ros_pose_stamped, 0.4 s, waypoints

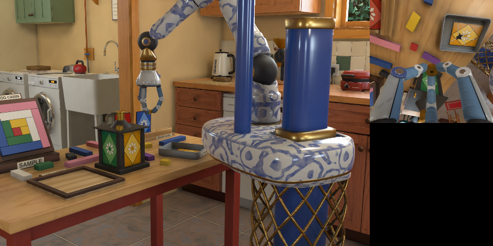R 385 267 177, -1 1 -100, -97 -24 1, 20, tips 0 -17 146, 16 9 146, -15 8 146. Base. Camera -1143 913 441, 87 -46 -19, -46 -89 0
pose: {position: {x: 0.3848, y: 0.2665, z: 0.1772}, orientation: {x: 0.787, y: -0.617, z: -0.006, w: 0.001}}
gripper: {position: 0.0196}
thumb: {thumb_x: 0.0000, thumb_y: -0.0174, thumb_z: 0.1459}
index: {index_x: 0.0165, index_y: 0.0094, index_z: 0.1458}
middle: {middle_x: -0.0148, middle_y: 0.0084, middle_z: 0.1460}
base: {forward: 0.0000, left: 0.0000, turn_left: 0.000}

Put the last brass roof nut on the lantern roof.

pose: {position: {x: 0.3543, y: 0.3611, z: 0.2029}, orientation: {x: 0.946, y: -0.324, z: -0.021, w: -0.005}}
gripper: {position: 0.0047}
thumb: {thumb_x: 0.0000, thumb_y: -0.0102, thumb_z: 0.1426}
index: {index_x: 0.0060, index_y: 0.0039, index_z: 0.1408}
middle: {middle_x: -0.0046, middle_y: 0.0026, middle_z: 0.1409}
